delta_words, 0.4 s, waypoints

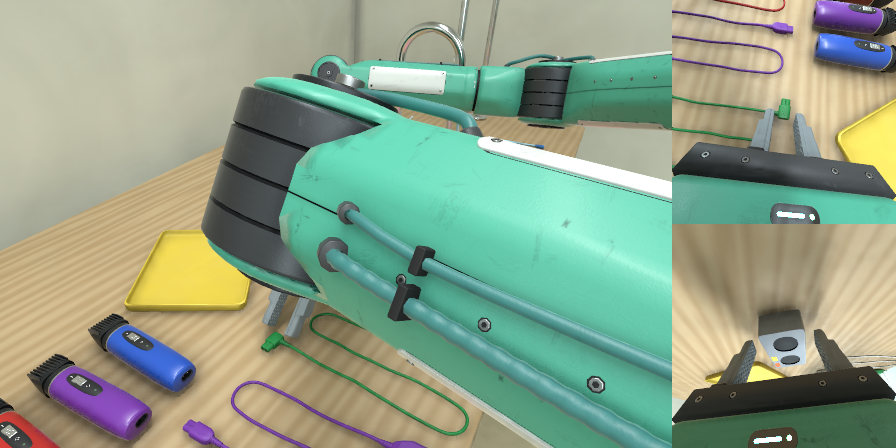R -29 401 775, -13 87 -48, 96 -1 -27, 77. L -62 416 453, -38 74 -55, -83 -1 56, 26. Camera 439, 1 51 86, 100 -1 0

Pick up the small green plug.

R down 18 near 1 tipaway 0 close 4 L left 1 down 9 near 3 tipaway 0
